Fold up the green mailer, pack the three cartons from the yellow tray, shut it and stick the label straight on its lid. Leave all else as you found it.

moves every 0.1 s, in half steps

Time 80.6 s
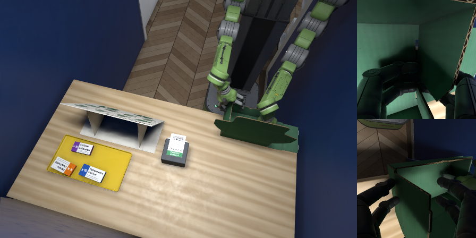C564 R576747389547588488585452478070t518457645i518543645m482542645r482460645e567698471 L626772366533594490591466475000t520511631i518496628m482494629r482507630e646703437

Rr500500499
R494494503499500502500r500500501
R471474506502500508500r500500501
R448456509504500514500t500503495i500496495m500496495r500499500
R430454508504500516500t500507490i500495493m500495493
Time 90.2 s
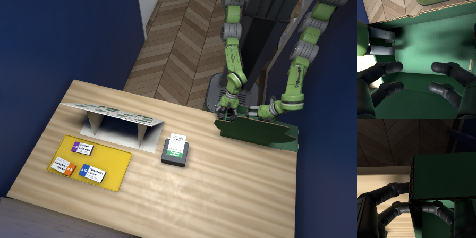C564 R569768386493594467597499475005t518490628i518511628m482512628r482490628e574710483 L595744370465593512585537464042t519529631i518472631m482471631r482529631e650692433

L382468512515520555500
L381486514510514538500
L375506516505506519500
L373518519
L382522517
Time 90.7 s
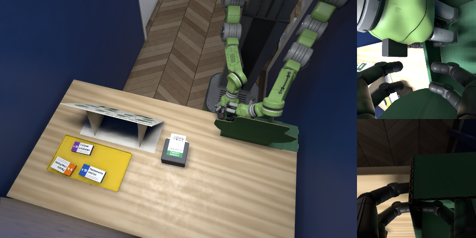C564 R569768386493594467597499476005t518490628i518511628m482512628r482490628e574710483 L563743374447582522572557460042t519529631i518471631m482471631r482529631e640689426

L424530511
L471538506
L499534502
L503526502
L502524501
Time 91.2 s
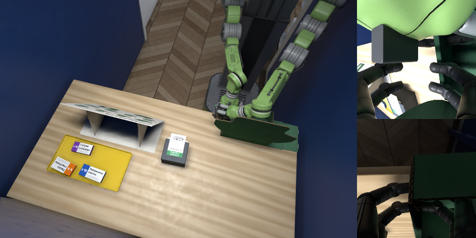C564 R569768386493594467597499475005t518490628i518511628m482511628r482490628e574710483 L557749375446582521572557460039t519527629i518471631m482471631r482529631e634689424

Ri500478486m500478486r500523480 L500528504
L500534504t500505503
L500538507t499506504r500504501
L500538507t499509505
Lt499511506r500507503
